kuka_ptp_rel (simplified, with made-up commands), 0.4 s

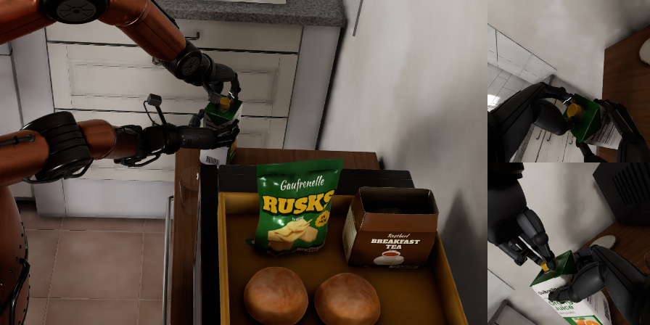R joints -34 108 18 47 14 -60 48, 562 350 1029, 54 84 -5, 84 -54 -5, 60, tips 10 3 105, 17 75 106, 2 76 105, -12 77 102. L joints -24 59 -56 101 35 -5 7, 566 358 1065, 9 10 -99, -70 -70 -13, 17, tips 7 -25 103, 23 -53 105, 10 -57 105, -8 -36 47. Torso joints 293. Camera 463 -847 2019, 10 73 -68, 99 -5 9

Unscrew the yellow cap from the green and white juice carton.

R: PTP_REL {A1 0.08, A2 -0.10, A3 -0.03, A4 0.19, A5 -0.06, A6 -0.06, A7 0.10}
R: GRIP(44.7)
R: SET_thumb({thumb_x 1.2, thumb_y -0.2, thumb_z -0.1})
R: SET_index({index_x -0.9, index_y -0.4, index_z -0.9})
L: PTP_REL {A1 -0.84, A2 1.04, A3 -1.18, A4 -0.21, A5 0.97, A6 0.79, A7 0.53}
L: GRIP(2.1)
L: SET_thumb({thumb_x 2.7, thumb_y 2.1, thumb_z 1.4})
